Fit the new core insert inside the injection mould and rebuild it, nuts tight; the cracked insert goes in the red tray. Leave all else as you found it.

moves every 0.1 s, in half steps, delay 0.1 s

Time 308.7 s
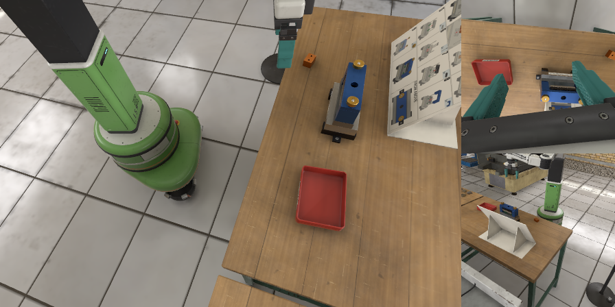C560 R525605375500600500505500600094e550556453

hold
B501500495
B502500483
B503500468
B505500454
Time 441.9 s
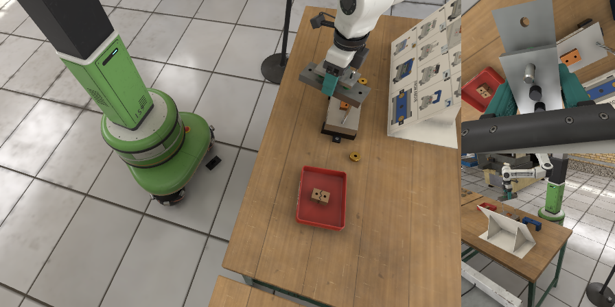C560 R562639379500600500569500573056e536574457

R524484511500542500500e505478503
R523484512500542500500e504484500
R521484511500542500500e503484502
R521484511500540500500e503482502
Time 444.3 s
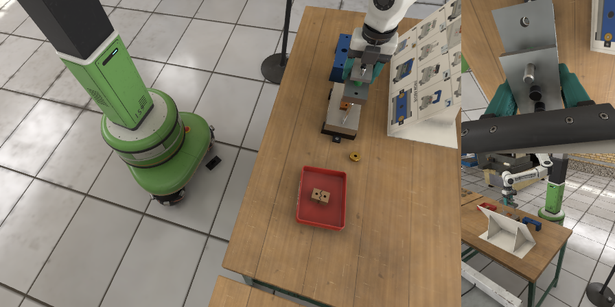C560 R580644387500600500595500468056e538570457

R498494499
R500496500
R498496499
hold
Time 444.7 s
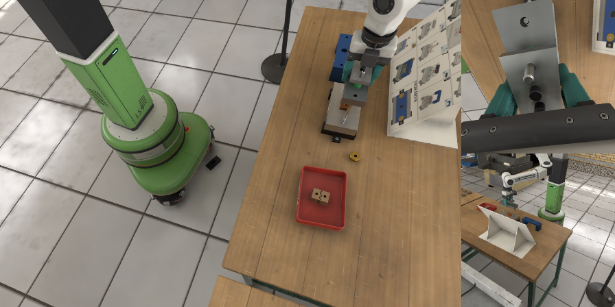C560 R580646387499600500595501468056e538571456

hold
hold
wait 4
R500490500501500503500
R503494499501500506500
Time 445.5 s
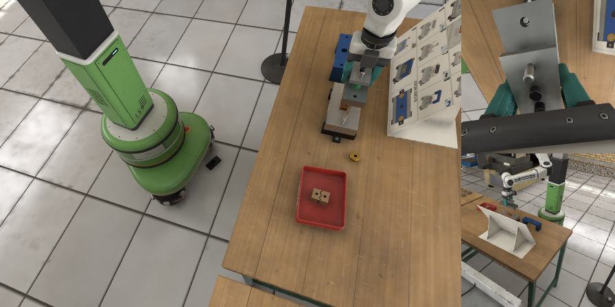C560 R580646387499600500595501468056e538571456

R503498499e506502487
R501500498e504498493
R501502498e502500497
R501500498e502502497
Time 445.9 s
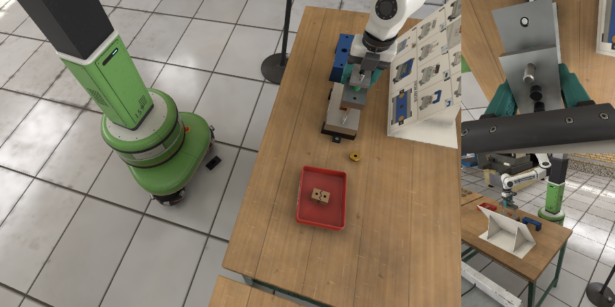C560 R580649387496600501595504468056e538572454

R501496498500502500500e502500497
Re502496497
hold
hold
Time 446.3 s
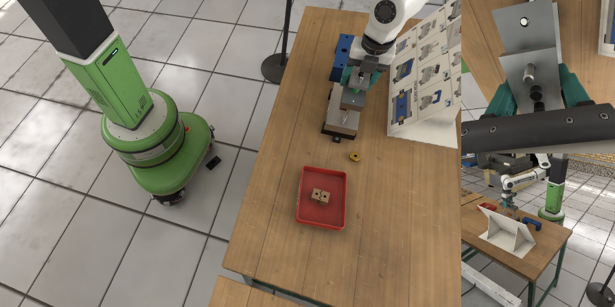C560 R580650387496600501595504468056e538573454

hold
R500502500499502494500
R498518499496502491500e495510508
R498536499e493520503
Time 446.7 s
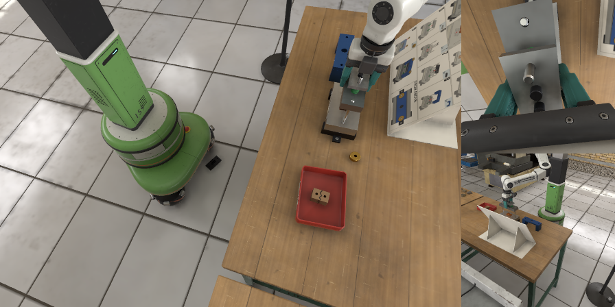C560 R580653387499600501595501468056e537574454

R498540499e495526492
R498540499e496526488
R498536499e498520489
R498528499e499514490
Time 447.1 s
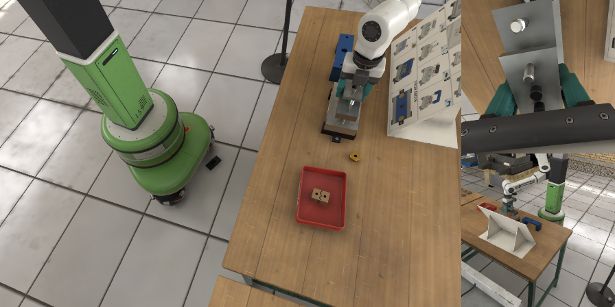C560 R579664387500600500595500468056e536580453

R498518499e500510493
R498504499e500506496
Re503498499
hold
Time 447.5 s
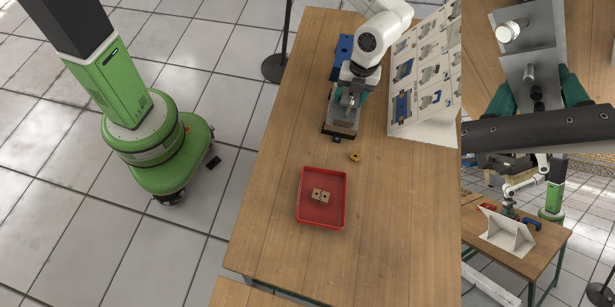C560 R579668387500600500595500468056e535583451

hold
hold
R498492499
R498500499
R498502499
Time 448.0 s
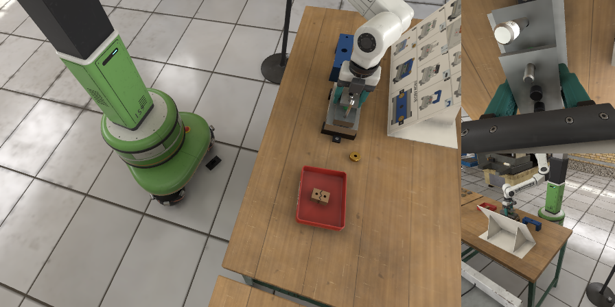C560 R579669387500600500595500468056e535583451

R498508499500500500522e500502496
R498502499e501496498
R500502500
hold
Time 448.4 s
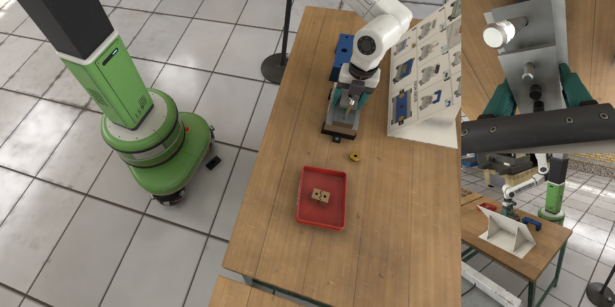C560 R580670386500600500595500468068e536583450

hold
hold
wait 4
R499500502
hold
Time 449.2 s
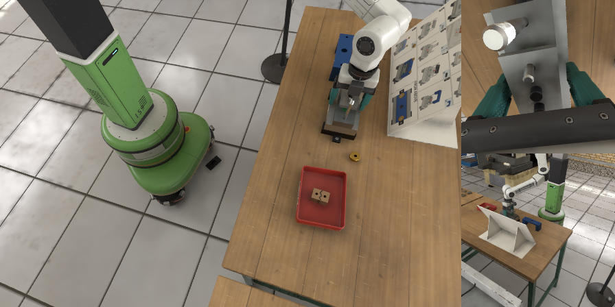C560 R579671387500600500595500468078e535583451

hold
hold
R500460500
R498420499
R496396500e510444525
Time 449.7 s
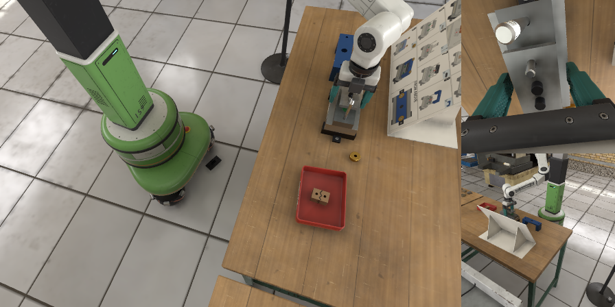C560 R579663387500600500595500468078e536580453

R486398496500504500500e508444524
R460412491500508500500e504454524
R431436485500512500496e497466527
R410460481499516502500e495478523
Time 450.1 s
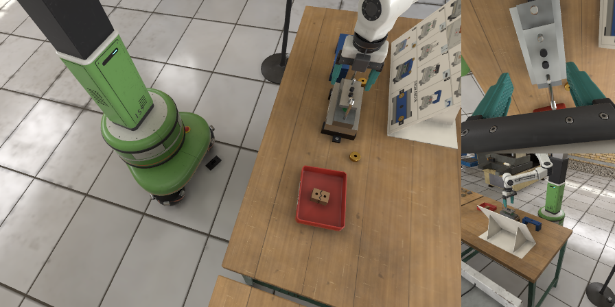C560 R572645385501600500593499463078e537570458

R400478479501518503500
R389494477502520501500
R380506473500522500500
R377510474499522502500
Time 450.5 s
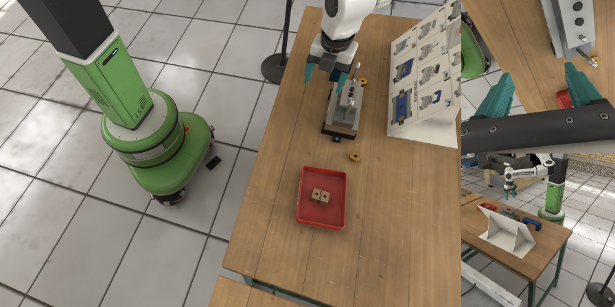C560 R549643380501600500587499450074e536570461

R380510473501522503500e506512483
R386512475502520501500
R401510477500518500500
R439504487
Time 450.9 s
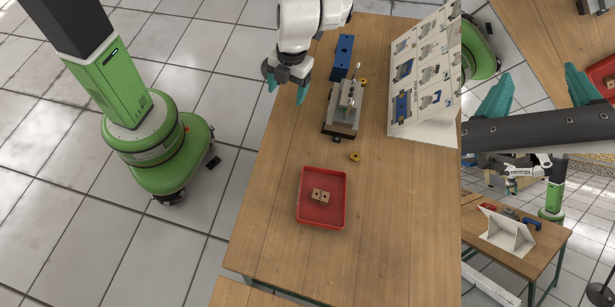C560 R526645375501600500579499438074e537573456

hold
R497500501
R500500500
hold
R500500500500502500500
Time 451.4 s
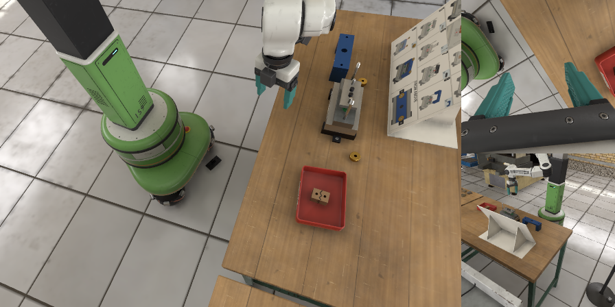C560 R523646375500600500578500437074e537574455

R500500500
B494500500
B483500500
B471500499
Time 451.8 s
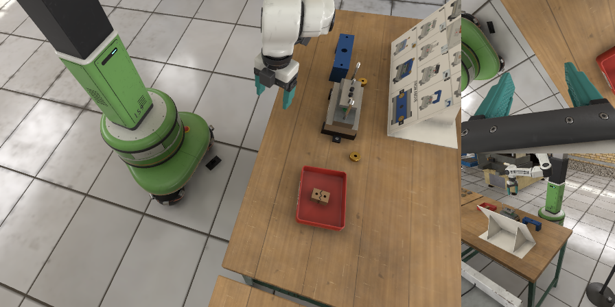C560 R520646376500600500577500436074e534574457

B460500499
B451500499
B444500499
B438500499
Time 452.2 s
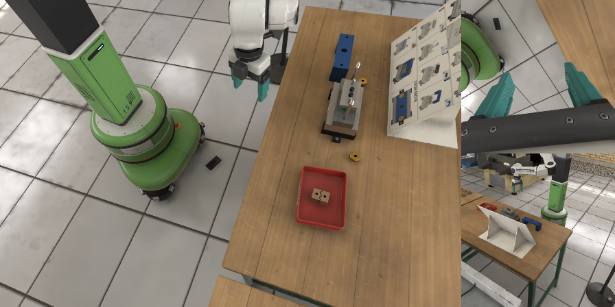C560 R501646385500600500577500436074e515574465

B436500499
B436500499
B438500499
B443500499
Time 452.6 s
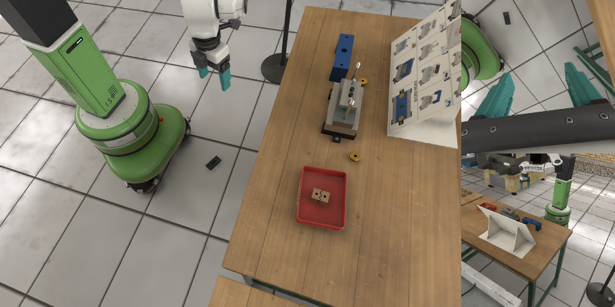C560 R476646396500600500577500436074e491574477

B451499499
B461499499
B471500499
B483500500
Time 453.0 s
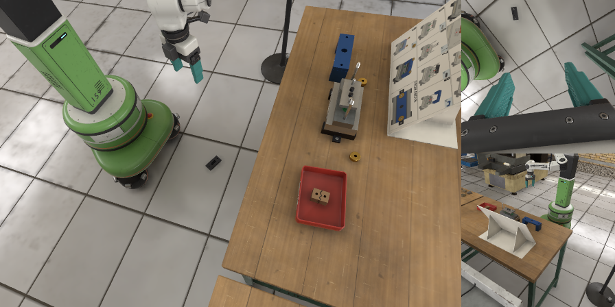C560 R460645403501600500577499436074e475574484

hold
hold
hold
hold
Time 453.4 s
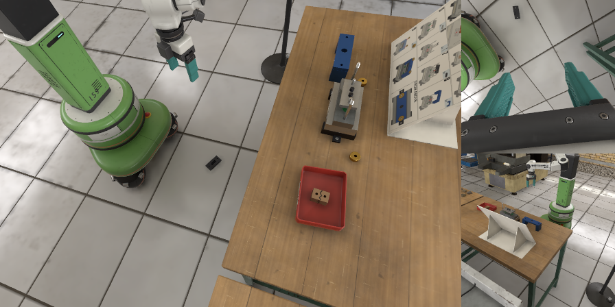C560 R459646404500600500577500436074e473574485

hold
B500500500
R500504500
R500510500e500512500
R500520500e500522500
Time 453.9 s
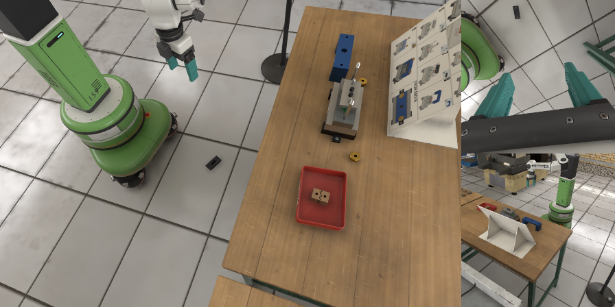C560 R459646404500600500577500436074e473575485

R500528500e500530500
R500536500e500536500
R500546500e500544500
R498554499e498550499
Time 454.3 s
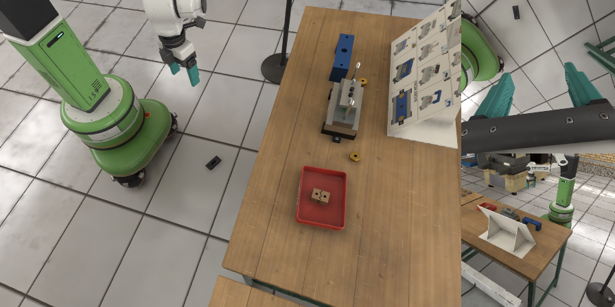C560 R459653404500600500577500436074e473582485

R498548499e498546499
R500540500e500540500
R499538502e502540501
R500544500e500544500
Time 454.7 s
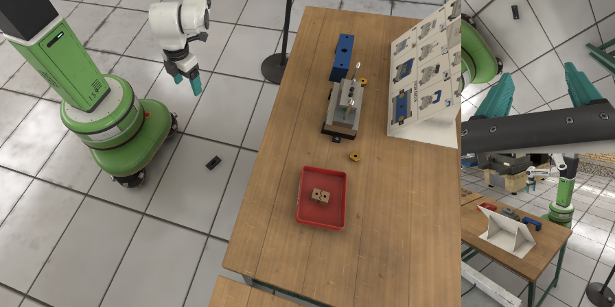C560 R459663404500600500577500436074e473591485

R500542500e500544500
R500542500e500544500
R500544500e500544500
R500542500e500542500
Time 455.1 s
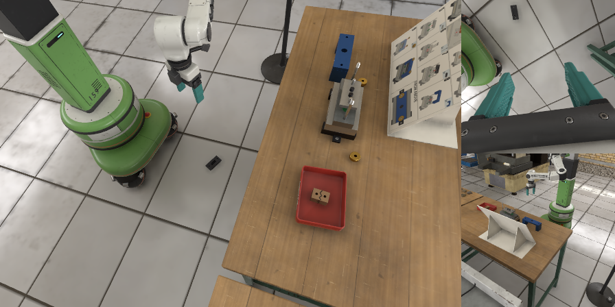C560 R459672404500600500577500436074e473601485

R498540499e500542500
R498538499e500540500
R500538500e500540500
R500542500e500542500
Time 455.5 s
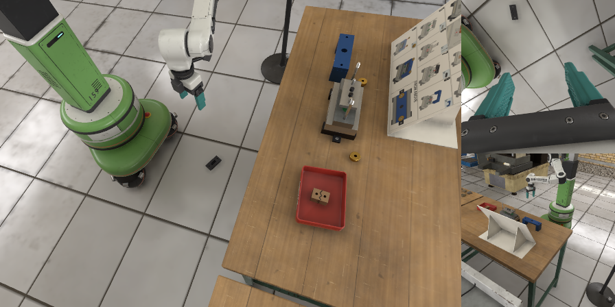C560 R459681404500600500577500436074e473609485

R499542502e500542500
R500542500e500542500
R500540500e500542500
R500542500e500542500
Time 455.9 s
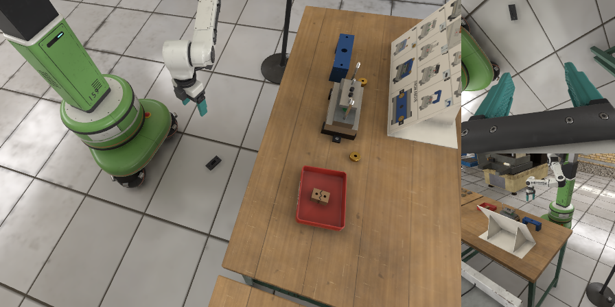C560 R459690404500600500577500436074e473618485

R500542500e500542500
R500542500e500542500
R500540500e500542500
R500540500e500542500
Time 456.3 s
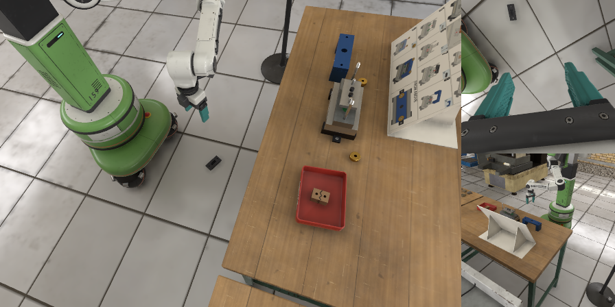C560 R459699404500600500577500436074e473627485

R500540500e500542500
R500540500e500542500
R498540499e500542500
R498538499e500540500
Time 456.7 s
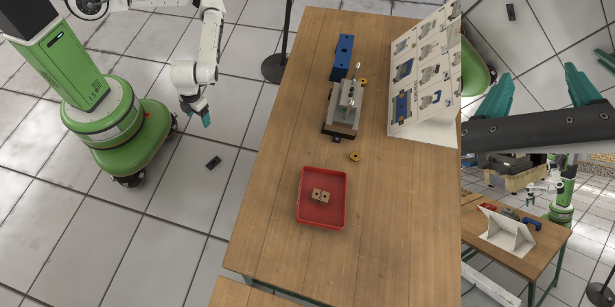C560 R459707404500600500577500436074e473636485

R500534500e502536501
R499526502e502532501
R500516500e502522501
R500508500
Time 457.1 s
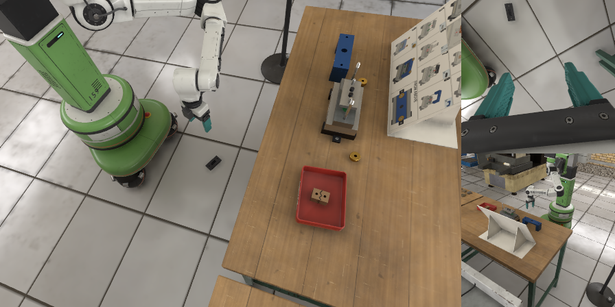C560 R458714404500600500577500436074e473642485

hold
hold
hold
hold
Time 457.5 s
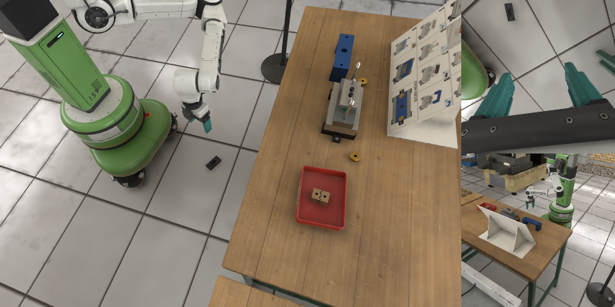C560 R459714404500600500577500436074e473642485

R500502500
R500508500e500506500
R500516500e500516500
R500524500e500526500
R500532500e500534500
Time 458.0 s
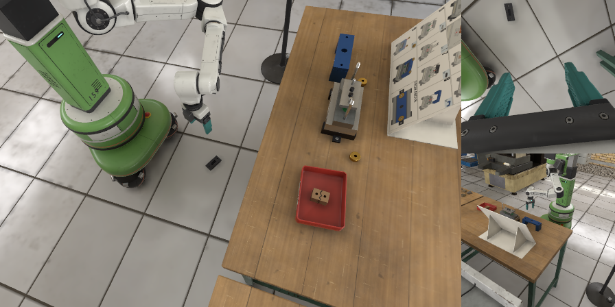C560 R459717404500600500577500436074e473645485

R500542500e500540500
R500550500e500546500
R500554500e498550499
R500548500e500546500
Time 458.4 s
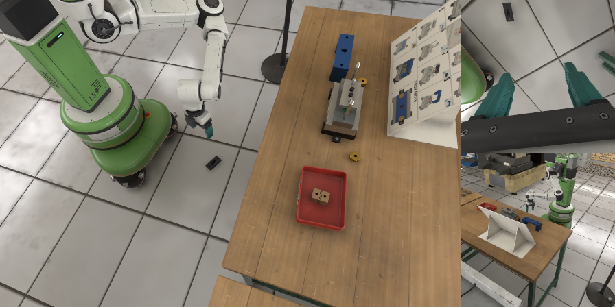C560 R459727404500600500577500436074e473655485

R500544500e500546500
R498542499e500546500
R498544499e500544500
R500540500e500542500
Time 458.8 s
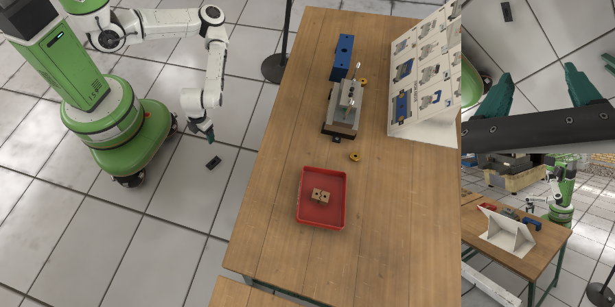C560 R459737404500600500577500436074e473664484

R500542500e500544500
R500544500e500544500
R500544500e500542500
R500540500e500540500
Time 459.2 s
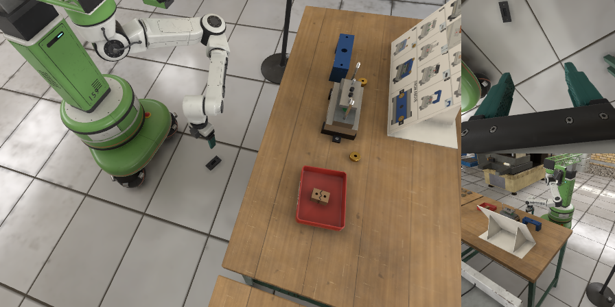C560 R459746404500600500577500436074e473673484

R499538502e500540500
R499542502e500544500
R500546500e500546500
R500542500e500544500
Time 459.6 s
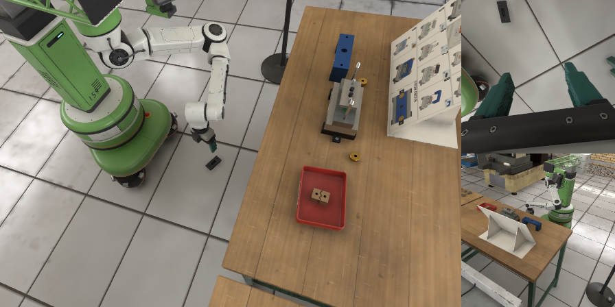C560 R459755404500600500577500436074e473682485

R500542500e500544500
R500546500e500546500
R500546500e500546500
R500546500e500546500
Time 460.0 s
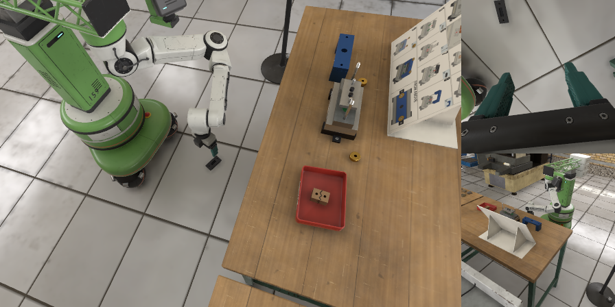C560 R459764404500600500577500436074e473692485

R500544500e500546500
R500546500e500548500
R500544500e500546500
R500546500e500546500
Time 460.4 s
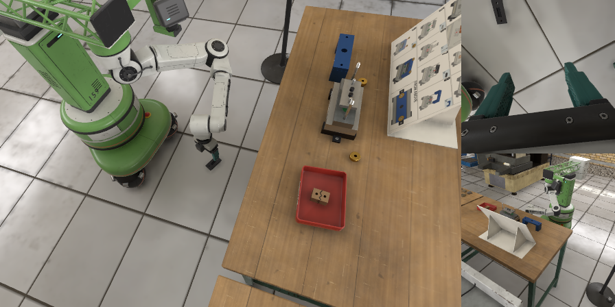C560 R459774404500600500577500436074e473701485

R500542500e500544500
R500538500e500540500
R498528499e503534499
R500518500e503520499
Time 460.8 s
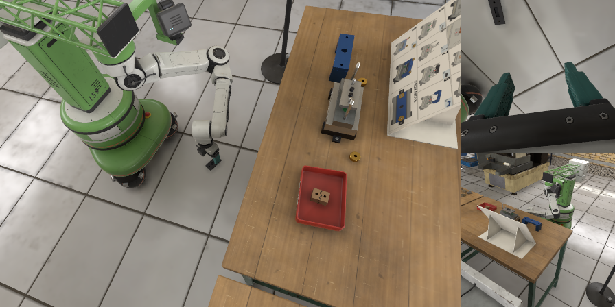C560 R459782404500600500577500436074e473710485

R500508500e500512500
Re500502500
hold
hold
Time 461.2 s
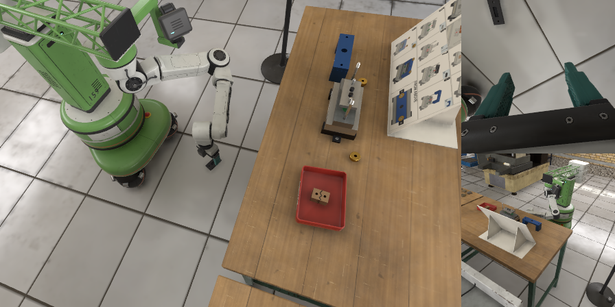C560 R459783404500600500577500436074e473711485

hold
R488544519507502493500
R477586537516502486500
R469608546518502483500
R469608549519504481500
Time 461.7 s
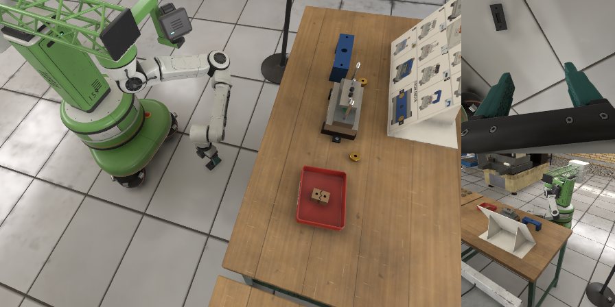C560 R456794409507600507576499435074e472717482

R468612551522504480500
R468612551522504480500
R468610551521502482500
R468608551521502482500
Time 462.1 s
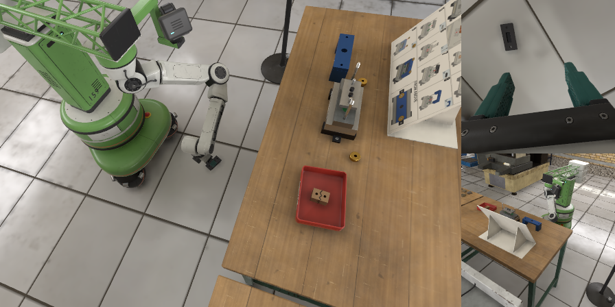C560 R449818420520596520574499433074e469729476

R467610550521504482500
R467610550521504482500
R468608551521504482500
R467608550521502482500
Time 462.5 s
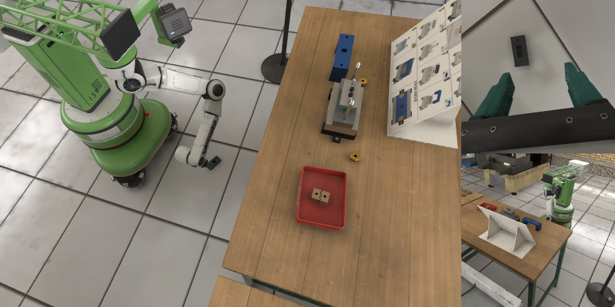C560 R443841430533588533572499431074e461745467

R468610548521502482500
R470608545518502483500
R478598531512502489500
R488582516506502494500
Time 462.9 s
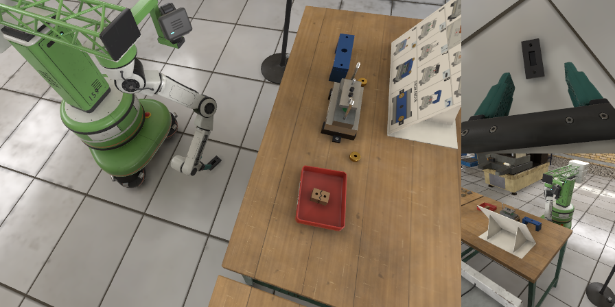C560 R436864440544578544571500430074e448760458

R496548507
hold
R501500498500500500500
hold
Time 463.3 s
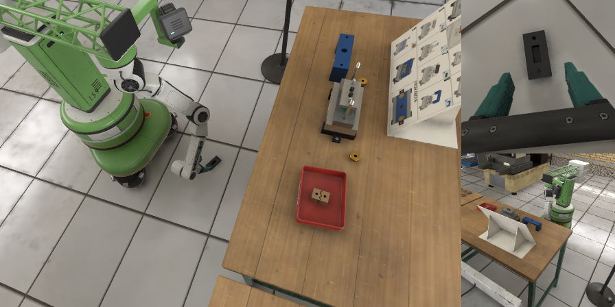C560 R435872442546576545571500429074e443763456

hold
R514516516505500496494
R529532530511500490500
R535540538513498487500
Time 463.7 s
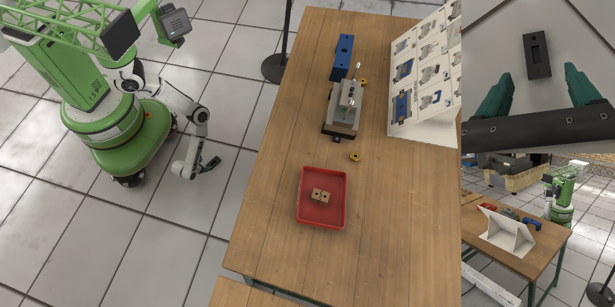C560 R437874444547574547571500429074e441765455

R533538537512498489500
R528534531510500492500
R521528523506500494500
R517524515
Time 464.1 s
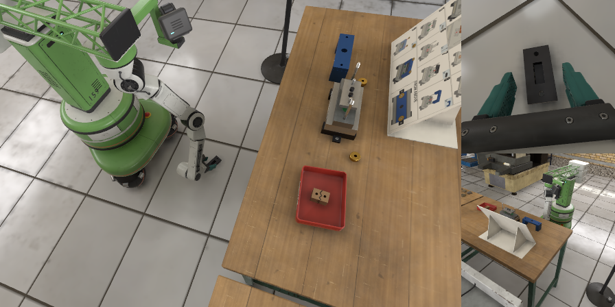C560 R444882451552566554571501430068e434769451

R511522512
R510520511
R508518510
R507510507
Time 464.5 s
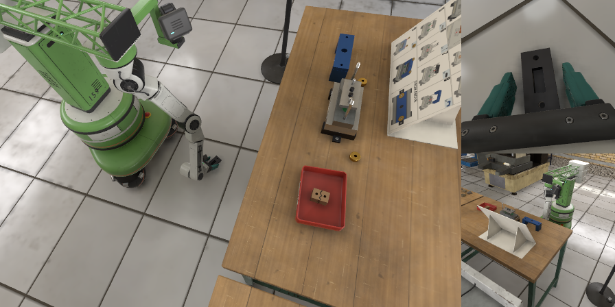C560 R446887453553566554572500430068e431771449

hold
hold
R498500499500500500460
R500500500500500500460
R500500500500500500460
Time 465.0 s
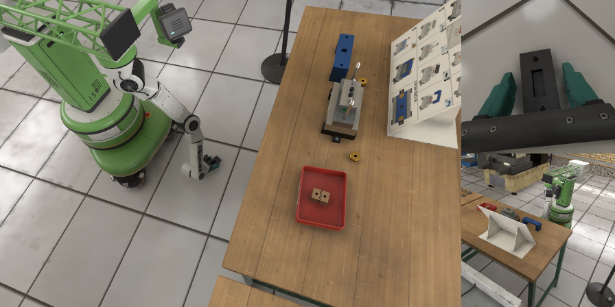C560 R447888454553566554571500430068e430771449

hold
hold
R500500500500500500460
R500500500500500500460
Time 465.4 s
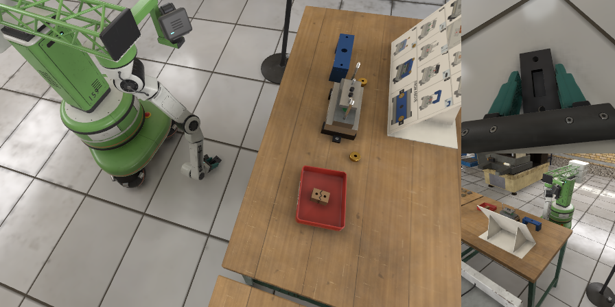C560 R447888454553566554572500430048e430771449

R500500500500500500490
R500500500500500500490
R500500500500500500490
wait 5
R501482498
R501460498
R504428498499502502500e561462550
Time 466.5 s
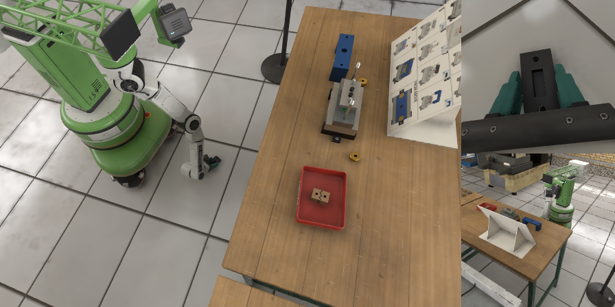C560 R447884453553566553571500430048e434769452

R500404493500502504500e555456582
R502392482499504509500e552452587
R506392468497506512500e557448564
R510398454493510519500
